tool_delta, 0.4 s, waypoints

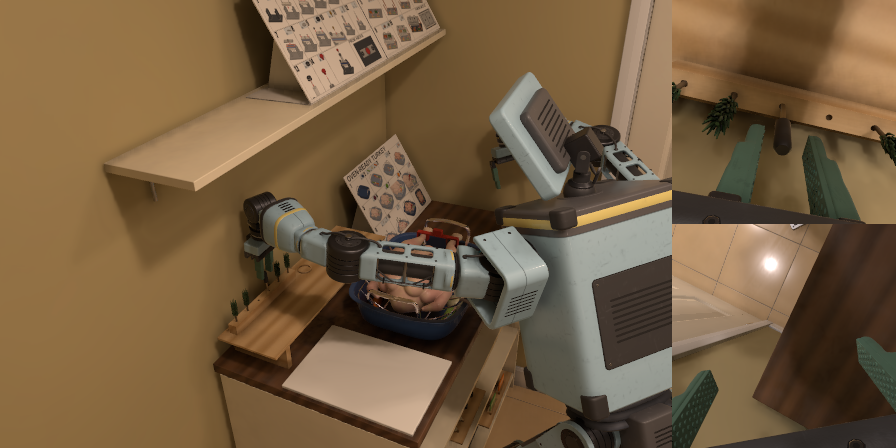R 534 871 1764, 19 96 -22, -98 16 -15, 110. L -261 913 1373, -8 99 6, -48 1 -88, 32. Base. Camera 1097, -3 49 87, 100 7 0

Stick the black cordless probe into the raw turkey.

R500500500499500499500 L500500520500500499500 B500500500
